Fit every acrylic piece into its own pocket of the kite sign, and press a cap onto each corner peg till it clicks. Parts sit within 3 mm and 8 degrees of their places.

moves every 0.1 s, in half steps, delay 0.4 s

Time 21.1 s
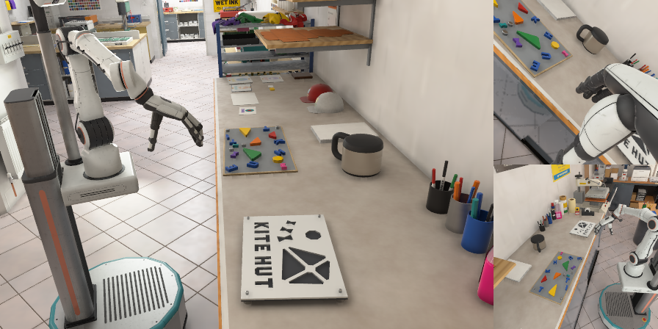C526 R435631575500600500594500533136t521485675i530648677m506649678r482650673l460647646e340549635

hold
Ri499500500m500498500
Ri497500500m500473498r500485502l500497502
Ri494500500m501437479r501441491l502469509
Ri493500499m502424446r502417458l509424494
Rm503447440r503432425l510415454
Rm502479459r502471436l506448436
Rm501496485r501495468l501487452
Rm500499491r501500493l500502483
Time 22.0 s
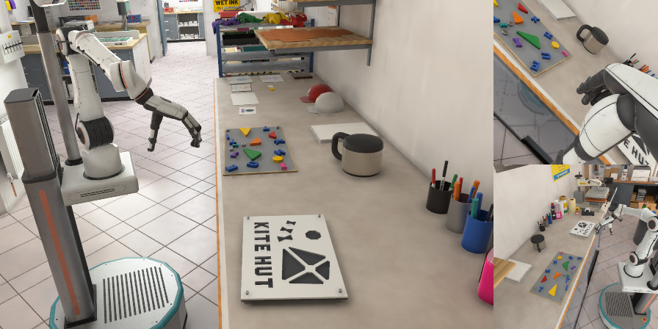C526 R435632575500600500594500533126t521485675i526648677m506614673r482624674l461637651e340549635

Rm500500493r501500497l501500495
Rl501500497 B503497498
Rl501500497 B509490491
B518480483
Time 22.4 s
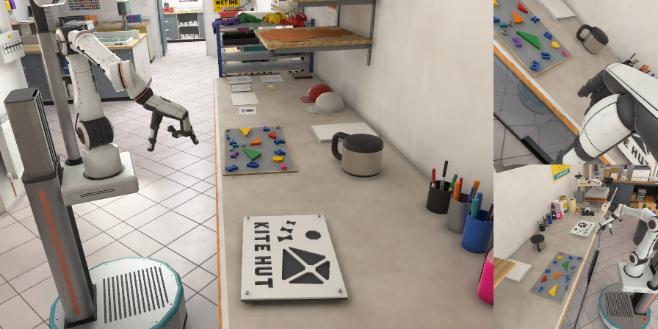C526 R435631575500600500594500533097t521484675i522643678m509562613r485557598l470553598e339549635

Rl500501498 B527470476
B534462469
B537457465
B539454462
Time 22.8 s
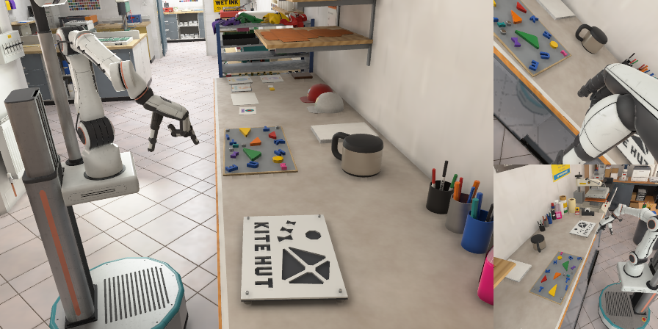C526 R436631573500600500595500532097t521484675i522643678m509562605r486557594l470554587e342549634

B540453461
B539455462
R500500500 B535461467
B529467472
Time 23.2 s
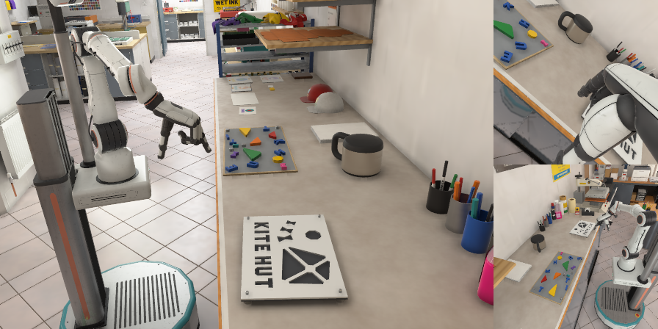C526 R450631554500600500597500524097t521484675i522643678m509562605r486557594l470555585e360549623

B523475479
B514485487
hold
hold
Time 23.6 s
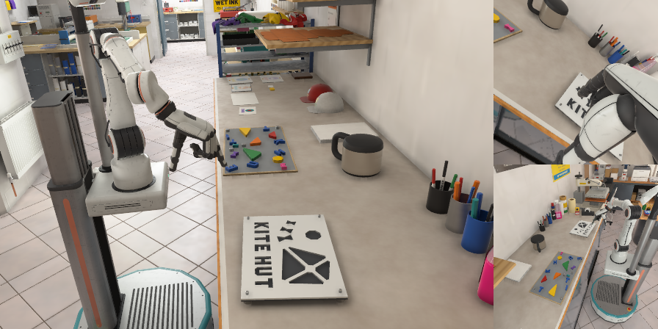C526 R463632527499600501599500513097t521484675i522643678m509562605r486557594l470555585e382549607

hold
hold
hold
hold
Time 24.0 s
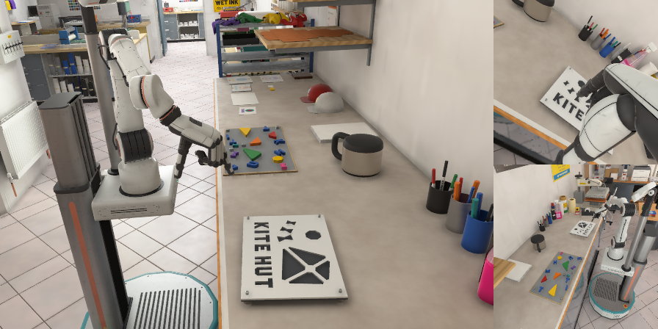C526 R468632517499600501600501509097t521484675i522643678m509562605r486557594l470555585e390549600

hold
E512505
E537514
E563524
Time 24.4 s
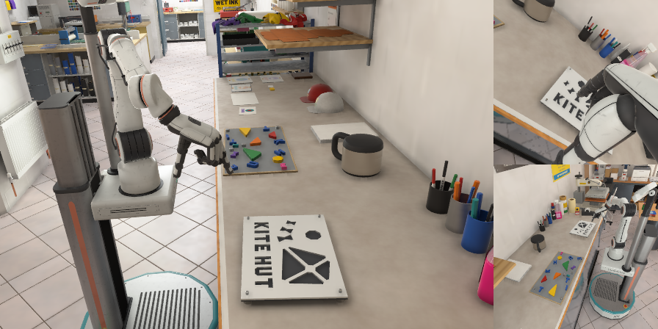C526 R467632518500600501600500509097t521484675i522643678m509562605r486557594l470555585e390549600

E574529
E562524
hold
hold
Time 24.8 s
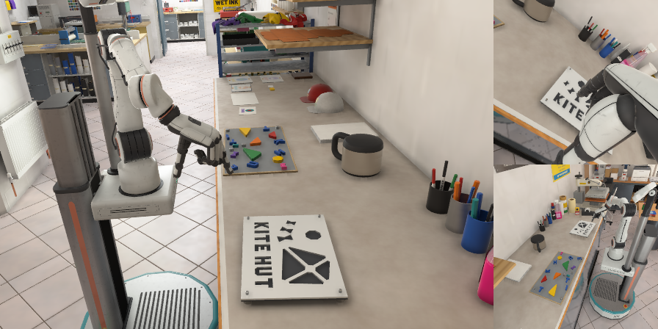C526 R467632518500600500600500509097t521484675i522643678m509562605r486557594l470555585e390549600

hold
hold
hold
hold
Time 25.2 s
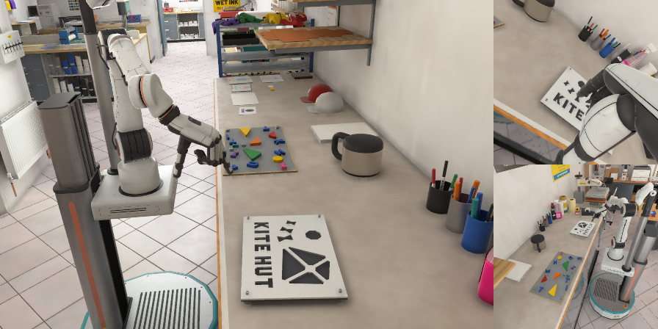C526 R467632518500600500600500509097t521484675i522643678m509562605r486557594l470555585e390549600

hold
R508502514500496500500t500505501i500496500
R517508532500492500500t500511501i500491500
R531514561500486500500t500514501i500492499
R542520587500480500500t500513500i500494498
R548524605500476500500t500512500i500493499
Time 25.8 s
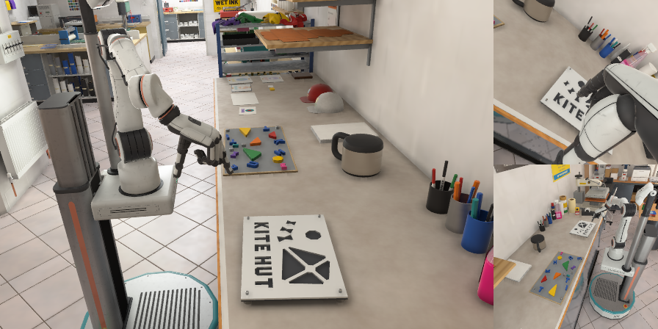C526 R467632518500600500600500509097t521484675i522643678m509562605r486557594l470555585e390549600

R551526613500474498500t500513500i500488500
R549526619502472498500t500513500i500487500
R543528621502472498500t500511500i500487500
R539528621502472496500t500510500i500488500
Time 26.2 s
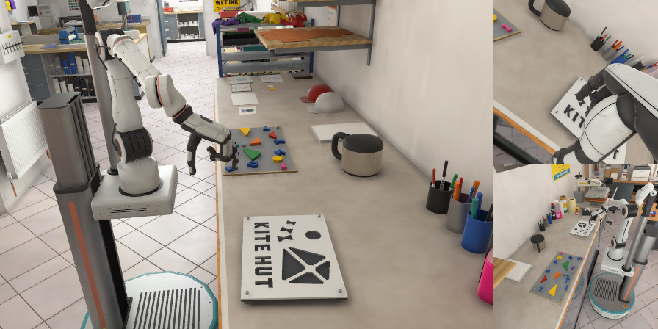C526 R475635532499600500598501521074t522502677i522631678m509562605r486557594l470555585e387549602

R535528619504474496500t500509500i500495500
R531528621504474496500t500503500i500496500
R527530623504474498500t500502500
R521528624504474496500t500501500i500497500
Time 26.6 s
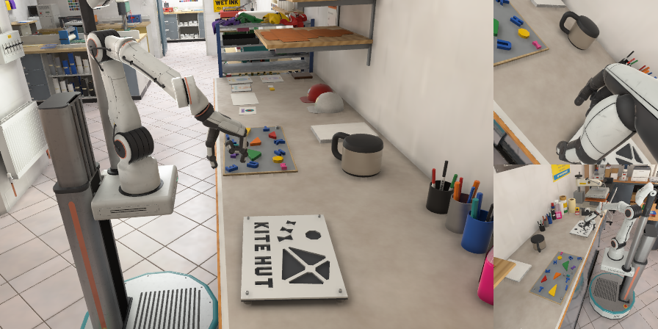C526 R485642558498600499591502541050t522517677i522614678m509562605r486557594l470555585e381550603

R515530626504472496500t500510499i500489499m500500497r499501497l501501497
R509528626504472496500t500502500i500498500m500500501r499500500l501500500
R505530626504474498500t500499500i500503500m500500501r500500501
R501530624504474498500
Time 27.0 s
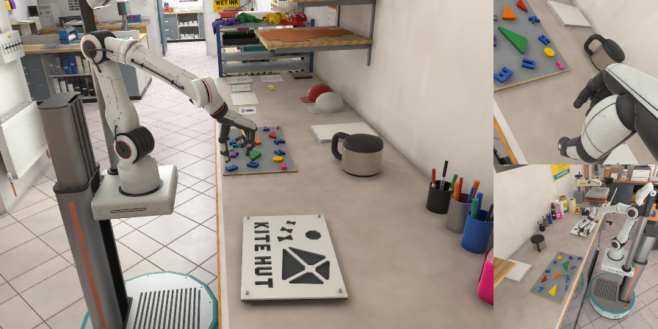C526 R491648584498600499581502558041t522522677i522609678m509562605r486557594l470555585e377550598

R495530624504474498500
R489530626506474498500
R485530626506472498500
R479530623506472498500
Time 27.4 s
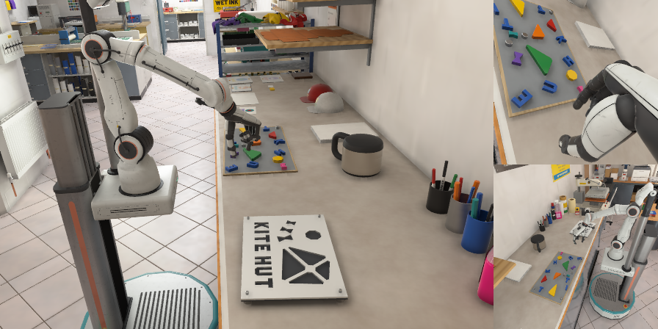C526 R493655611499600498568502573038t522525676i522607678m509562605r486557593l470555585e380549593

R475532619506474498500
R471536613506476498500
R470538603506476498500
R474538585506480500500
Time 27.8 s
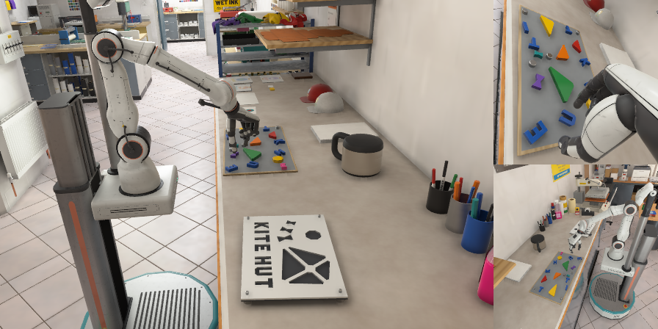C526 R491661638499600498551502586039t522524676i522608678m509562605r486557594l470555585e388548590

R479534562504484500500
R487526536
R492518516
R496508504
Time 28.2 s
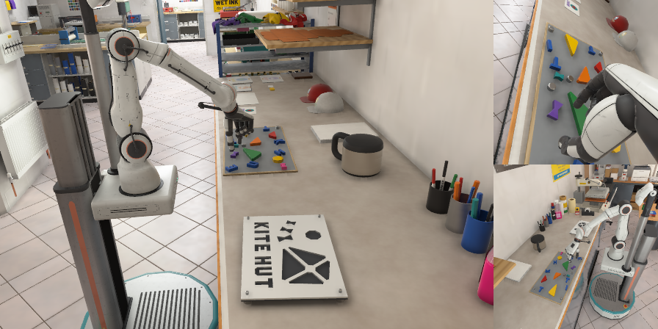C526 R485669659500600498536502593039t522524676i522608678m509562605r486557594l470555585e398548592

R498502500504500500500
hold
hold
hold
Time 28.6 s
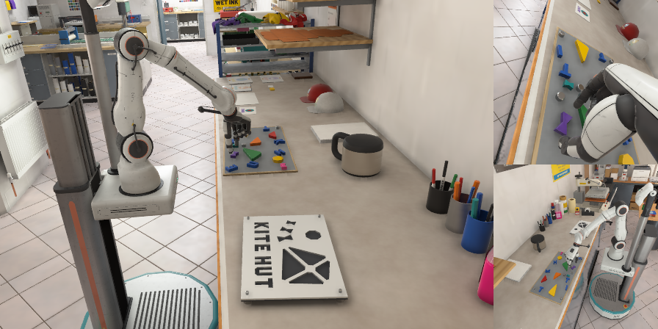C526 R482675668500600499530501596039t522524676i522608678m509562605r486557594l470555585e404549596

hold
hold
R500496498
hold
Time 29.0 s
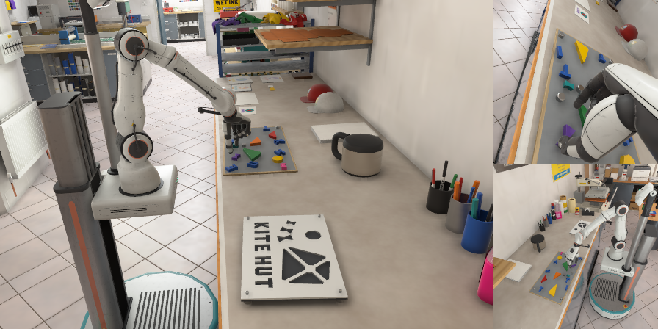C526 R482675669500600500529500596039t522524676i522608678m509562605r486557594l470555585e405549596

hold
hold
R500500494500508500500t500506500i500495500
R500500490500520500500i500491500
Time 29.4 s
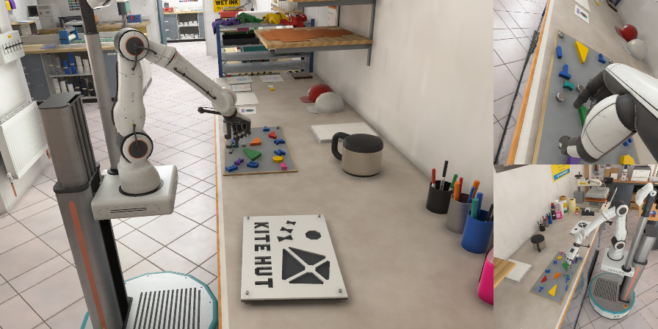C526 R482675669500600500530500596039t522524676i522608678m509562605r486557594l470555585e405549596

R502498482500538500500i500496500
R504496478500550498500t500504500i500496500
R504498480500546498500t500504500i499497500
R502498484500538498500i500497500l500500499
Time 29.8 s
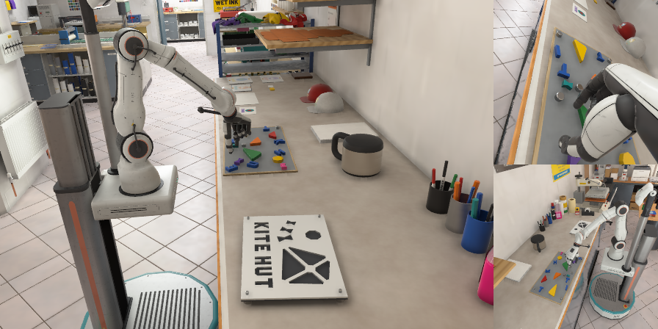C526 R483675668500600500534500594035t522527676i522606678m509562605r486557594l470555585e404549596

R504500486500532500500t500499500i499500500l500501500
R504500488500528500500t500503500i500496500l500500499
R502498490500522498500t501513497i501487497m500500497r500500497l500501497
R500498492498518498500t500504499i500496499m500501500r499500500l501500500
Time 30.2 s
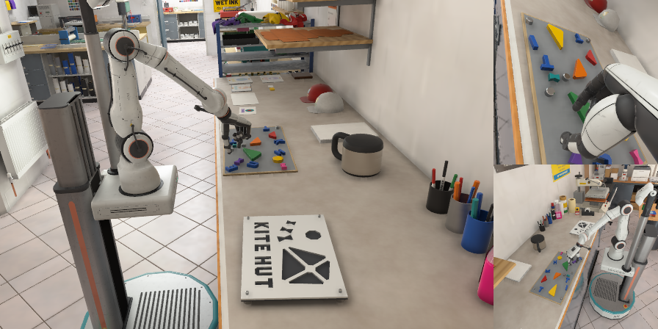C526 R483675664500600500559500580028t521532676i522601678m509562605r486557594l470555585e397548593

R502500492498518500500t499496501i499504501m500500501r500500501l500500501
R504500492500518500500r500500502
R502498492500518500500t500496501
R500498492500518500500
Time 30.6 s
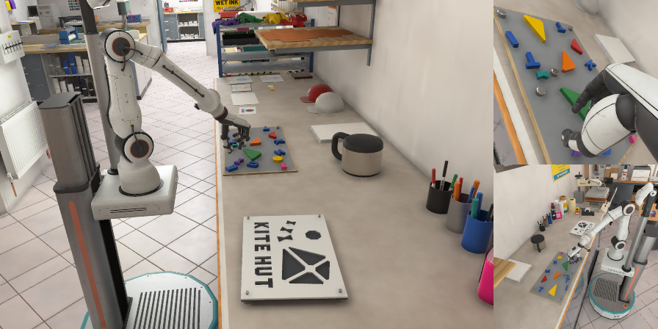C526 R484675662500600501576499565015t522541675i522592676m509562603r486557592l470556583e394548591

R502500490500520500500
R502500488500522500500
R502498488498528500500
R504498486498534500500
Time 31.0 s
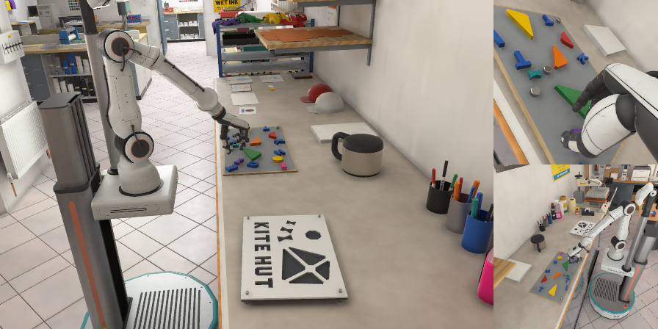C526 R484675661500600500584500554025t521534677i521599678m509562605r486557594l469556584e393548590

R506498484500538498500
R506500480500548500500
R505500474498562500500
R507500472498568500500
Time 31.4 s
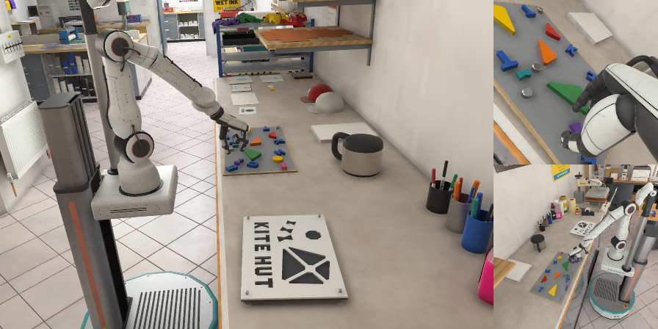C526 R484676659500600500592500540025t521534677i521599678m509562605r486557594l469556584e392548589

R507500474498566500500
R506502478498556500500
R504502482498546500500
R502502486498534502500
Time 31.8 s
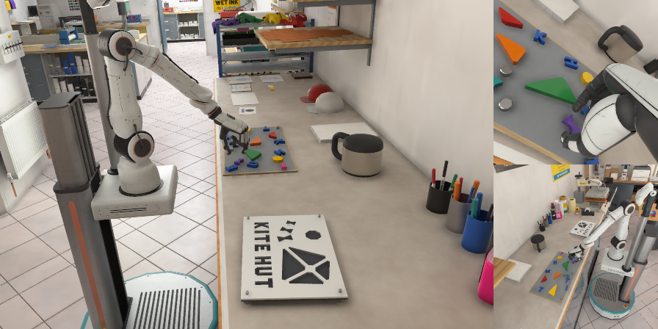C526 R486675654501600500600499498025t521534677i521599678m509562605r486557594l469556584e394548591

R500502492498520502500
R500500494498510502500
hold
hold
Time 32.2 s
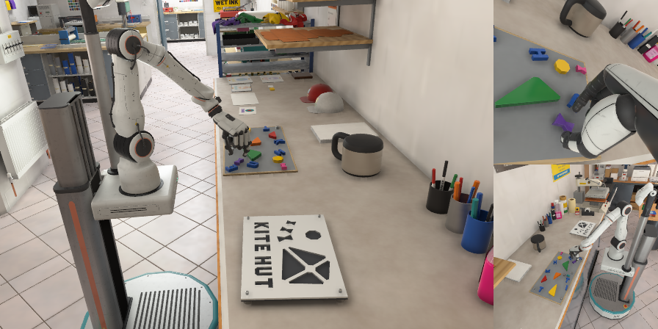C526 R488675650501600500592499460025t521534677i521599678m509562605r486557594l469556584e399548596

R498500498500500500500
hold
hold
R500500502
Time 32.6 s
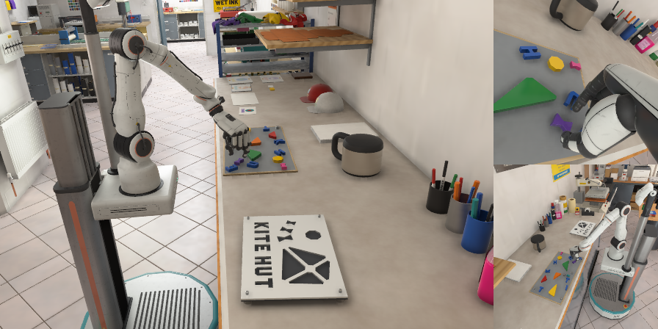C526 R488675649500600499589499454025t521534677i521599678m509562605r486557594l469556584e401549598

R502504504500498500500
R502506506
R500506506
R500508504
R500510500
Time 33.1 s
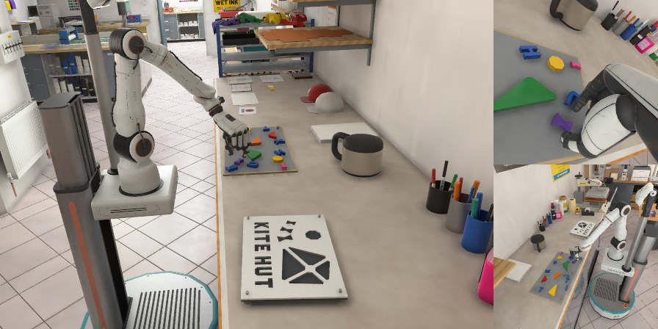C526 R487676649501600499589499453025t521534677i521599678m509562605r486557594l469556584e401549599

R500510496
R498510496
R498510498
R500510498
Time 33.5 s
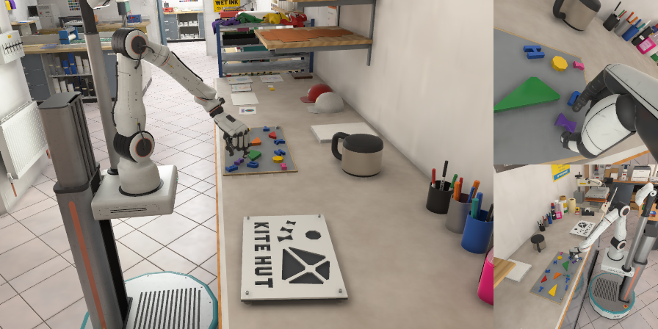C526 R488677651501600499589499454025t521534677i521599678m509562605r486557594l469556584e403549601

R500510498
R500510498
R500510498
R500510498
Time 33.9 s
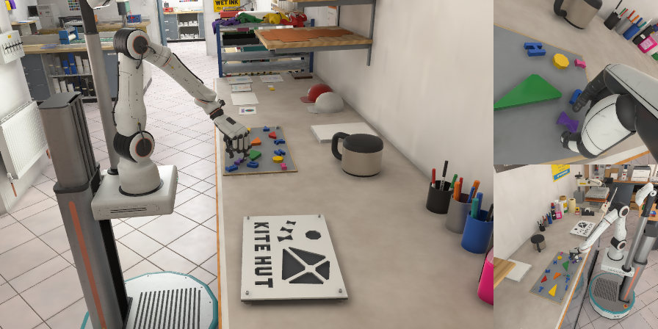C526 R488680651500600499589499454025t521534677i521599678m509562605r486557594l469556584e404549602

R500510498
R498510498
R498510498
R500498498
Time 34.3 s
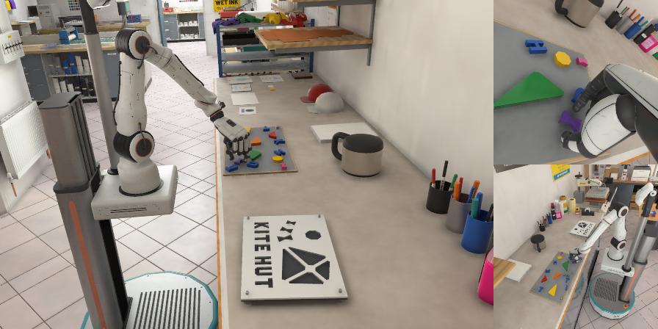C526 R488682651501600499589499454025t521534677i521599678m509562605r486557594l469556584e405550603

hold
R500500498
hold
hold
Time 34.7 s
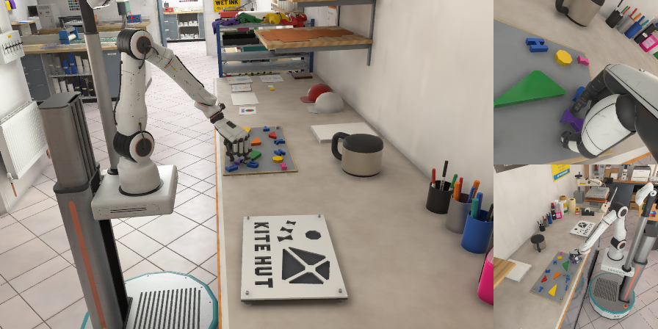C526 R488684651501600500589499454025t521534676i521599678m509562605r486557594l469556584e406550604

hold
R498496498t500505500i500494500
Rt500506500
R500496498i500494500
Rt500504500i500494500
Rt500504500i500494500
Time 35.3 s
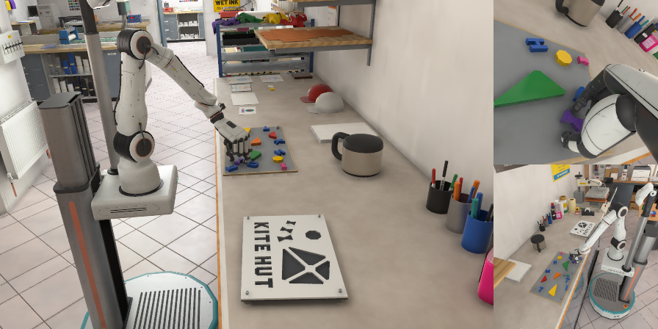C526 R488684651501600499589499454025t521534677i521599678m509562605r486557594l469556584e406550604

Rt500504500i500493500
Rt500504500i501493500
Rt500504500i501493500
Rt500504500i501493499
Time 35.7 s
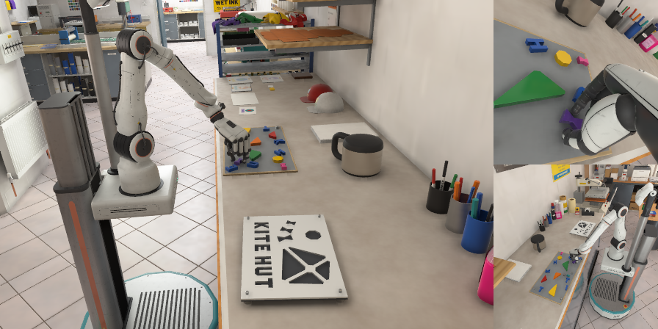C526 R488683651501600499589499454016t522540677i522592679m509562605r486557594l469556584e406550604

Rt500504500i501493500
Rt499504500i500494500
Rt500501500i500499500
Rt500504499i500496498m500500499r500500499l501500499
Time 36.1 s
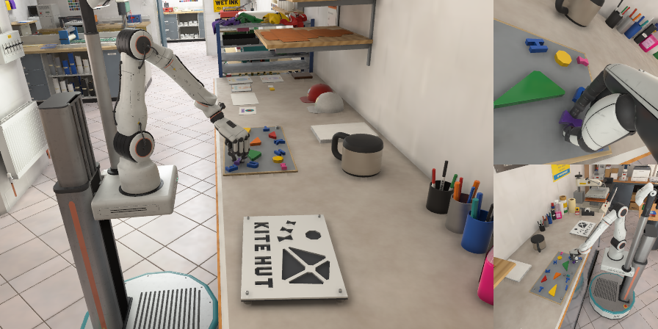C526 R488683651501600499589499454006t522545677i523584679m509562605r486557594l469556584e406550604

Rt501508497i502492496m500500495r500500496l501501496
Rt501509497i502491496
R500496496t501509497i502491497m500500495r500500496l501501496
R500484490t501509498m500500496r500500496l501501497
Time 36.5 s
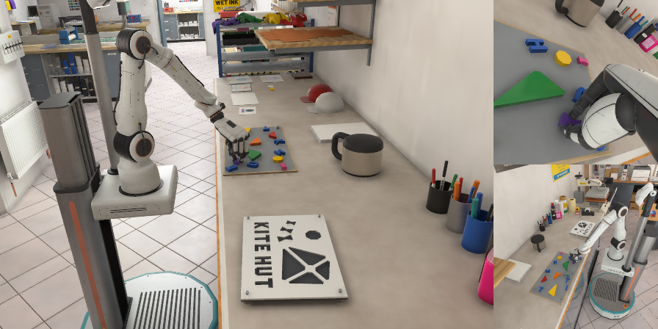C526 R488683651501600499589499454001t521548677i523579679m509562605r486557594l469556584e406550604

R504470478i501491498m500500496r500500496l501501497
R513458446500510500500t501509498i501490497m500500496r500501496l500501497
R522454411500518500500m500500496r500501496l500501497
R527462385500524500500t501510497m500500496r500501496l500501497
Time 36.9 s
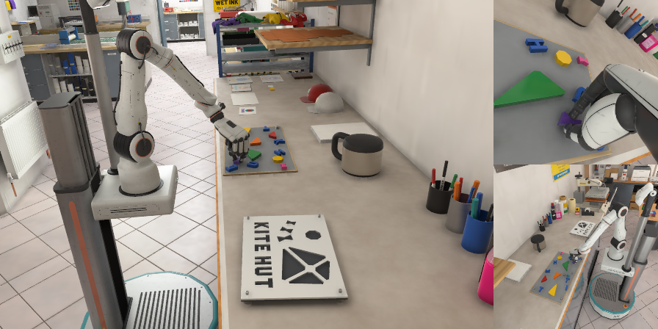C526 R488683651501600499589499454000t522549676i524578678m509562601r486557590l470557581e405550604

R531476373500526500500m500500496r499501496l500501497
R533488365498528500500
R533496365498528498500m500501497r499502498l500501498
R533498363496528498500
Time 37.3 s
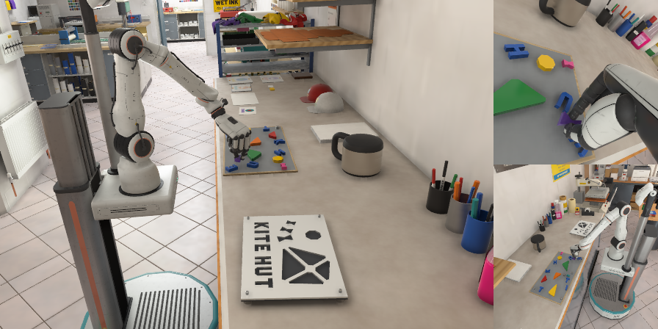C526 R491675640500600500586499448000t522549676i523577678m509562595r486558584l470558576e400548596

R533500363496528498500
R533500363496528498500m500501499r500502499
R533498365496528498500
R533498365496528498500
